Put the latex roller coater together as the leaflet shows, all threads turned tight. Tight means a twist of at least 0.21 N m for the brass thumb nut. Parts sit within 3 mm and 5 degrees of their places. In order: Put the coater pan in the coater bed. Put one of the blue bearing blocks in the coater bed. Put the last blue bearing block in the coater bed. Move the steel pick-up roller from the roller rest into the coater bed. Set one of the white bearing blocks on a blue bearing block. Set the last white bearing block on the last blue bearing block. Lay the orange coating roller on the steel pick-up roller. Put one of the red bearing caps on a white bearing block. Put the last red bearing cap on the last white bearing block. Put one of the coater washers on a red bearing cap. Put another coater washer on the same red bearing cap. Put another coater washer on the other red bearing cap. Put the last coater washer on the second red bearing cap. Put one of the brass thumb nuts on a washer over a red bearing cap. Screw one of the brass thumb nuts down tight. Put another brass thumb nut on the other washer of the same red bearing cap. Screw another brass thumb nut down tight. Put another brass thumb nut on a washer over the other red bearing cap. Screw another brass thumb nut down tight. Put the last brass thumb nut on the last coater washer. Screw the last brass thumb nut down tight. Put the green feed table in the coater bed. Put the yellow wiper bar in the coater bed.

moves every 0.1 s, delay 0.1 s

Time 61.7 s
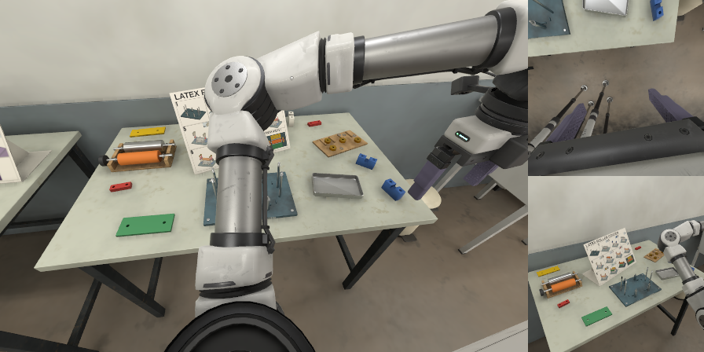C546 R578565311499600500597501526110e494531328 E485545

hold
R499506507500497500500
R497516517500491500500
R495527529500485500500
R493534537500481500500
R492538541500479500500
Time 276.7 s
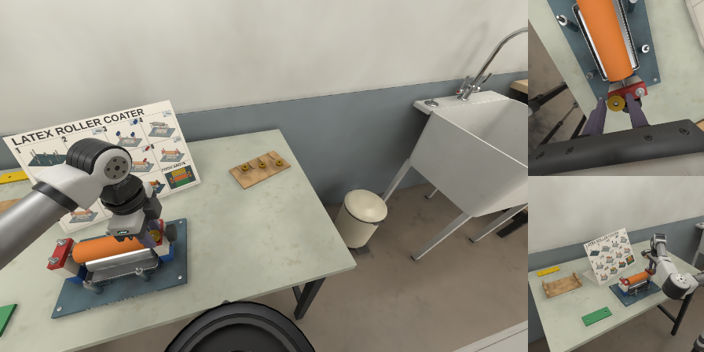C546 R437610313499600498487502599035e409561229 E485545

R500488501500501500500
R504483508
R509483518500500500503
R517492533500495500500
R523504544500492500500
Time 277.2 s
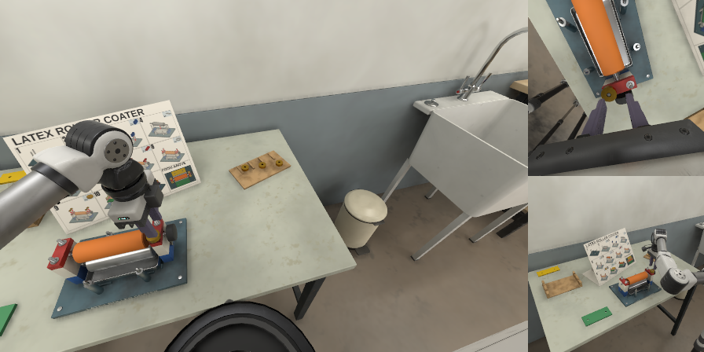C545 R440604320499600498486502599037e408556238 E485545

R526512549500491500500
R526514550501491500500
R526515550501491500500
R526515550501492499500
R526515550501492499500
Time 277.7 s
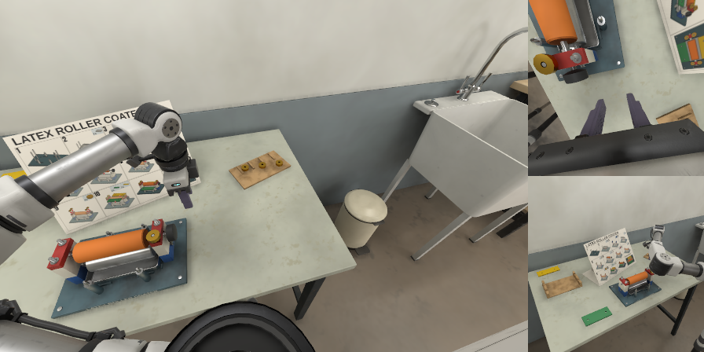C545 R452610342499600498472502596038e409554261 E485545

R525515550501492500500
R526515550501492500500
R526516550501492500500
R526516549501492500500
R525515549501493500500
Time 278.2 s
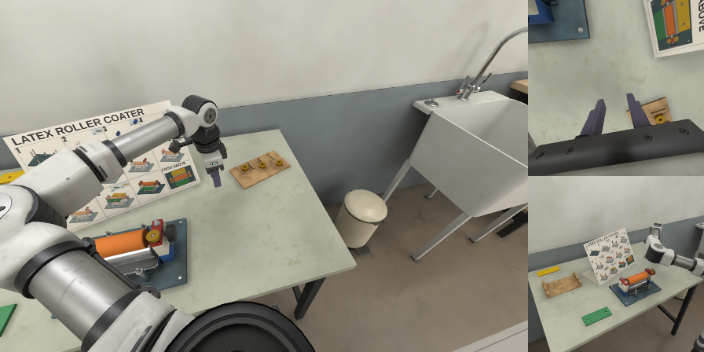C546 R467618370500600499458501591038e420558294 E485545

R525515550501493500500
R525516550501492500500
R525515548501492500500
R523514545501493500500
R518511537501494500500
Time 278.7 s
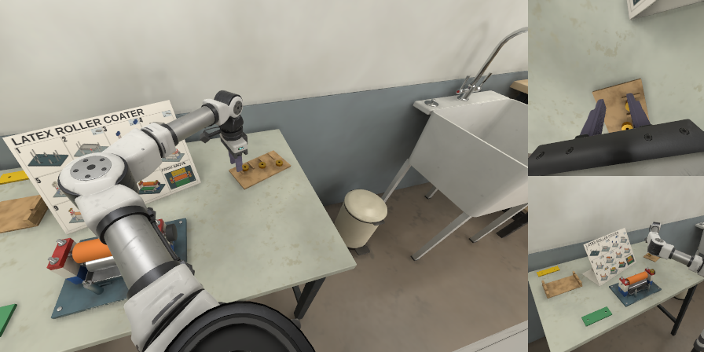C546 R479625394500600499446501584038e437563315 E485545

R513509527501496500500
R506505514501498500500
R502502505
hold
hold
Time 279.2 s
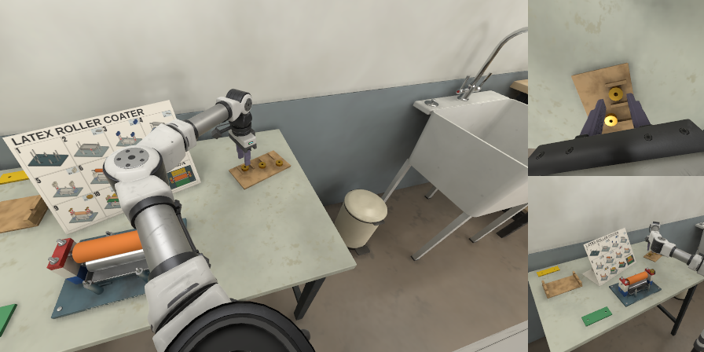C546 R483627401500600500443500582038e444565321 E485545

R500512500
R501524500
R501527500
R500521500
R500511500
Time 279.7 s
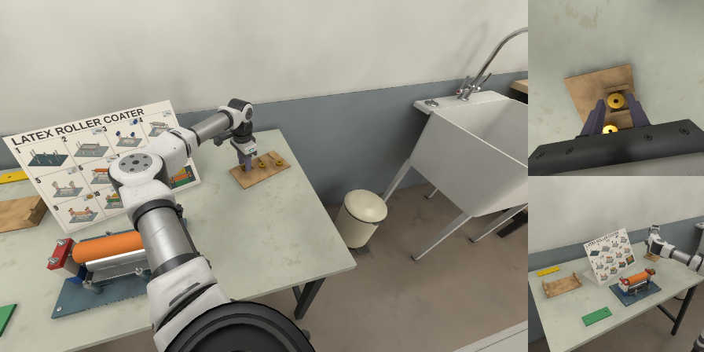C546 R483636401500600500443500582038e443569321 E485545

hold
R500500500
R500500500500500500478
hold
R500500500
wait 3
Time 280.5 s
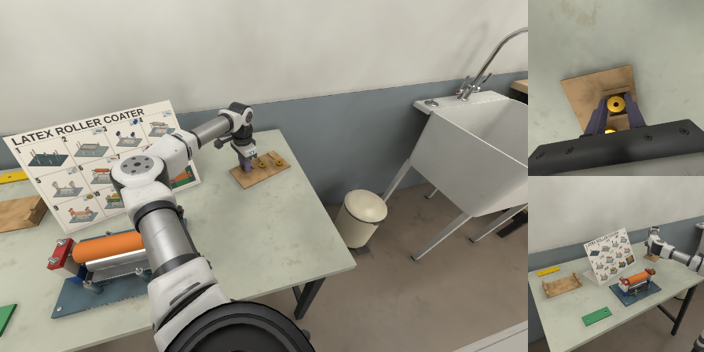C546 R483637401500600500443500582029e443570321 E485545

hold
hold
R495490493
R491482486500498500500
R487480481500487500500
R488486480500474500500e482492484
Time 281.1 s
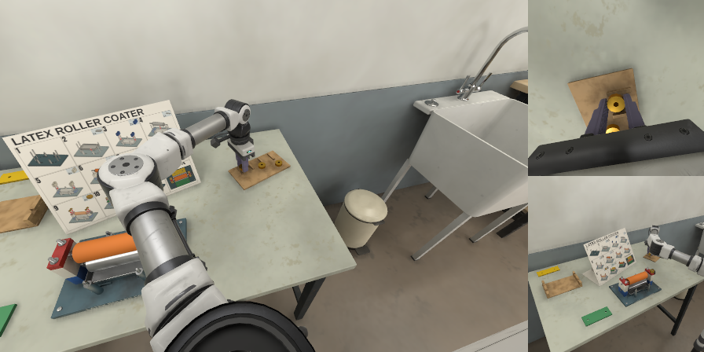C545 R480632397500600500438500578028e439566317 E485545

R487489478500465500500e481492482
R485489476500461500500e480490479
R482487473500459500500e479488476
R481486470500458499500
R480485468500459499500
